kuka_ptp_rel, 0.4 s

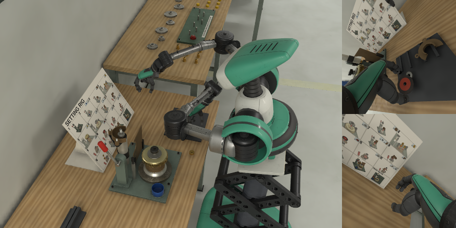R joints 104 56 -91 105 62 -67 55, 596 -199 151, 0 0 -100, 100 0 0, 41, tips 15 19 124, 24 75 125, 7 75 125, -10 40 66, -22 39 60. L joints 93 -10 -98 102 61 -115 124, 327 -117 60, -13 18 -98, -94 -33 6, 74, tips 15 -3 125, 24 -91 126, 6 -91 125, -10 -40 66, -21 -39 60. Torso joints 183. Base. Camera 88 1183 1321, 19 -71 -67, -96 -27 1

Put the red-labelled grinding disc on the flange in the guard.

R: PTP_REL {A1 -0.07, A2 -0.06, A3 -0.05, A4 -0.07, A5 -0.05, A6 0.06, A7 0.02}
R: GRIP(40.6)
L: PTP_REL {A1 -1.21, A2 -1.40, A3 -2.48, A4 -3.42, A5 1.60, A6 0.46, A7 0.40}
L: GRIP(70.4)
L: SET_thumb({thumb_x 0.0, thumb_y -0.1, thumb_z 0.0})
L: SET_index({index_x 0.0, index_y -0.6, index_z 0.1})
L: SET_middle({middle_x 0.0, middle_y -0.1, middle_z 0.0})
L: SET_ring({ring_x 0.0, ring_y 0.0, ring_z 0.6})
L: SET_little({little_x -0.4, little_y -0.7, little_z -0.2})
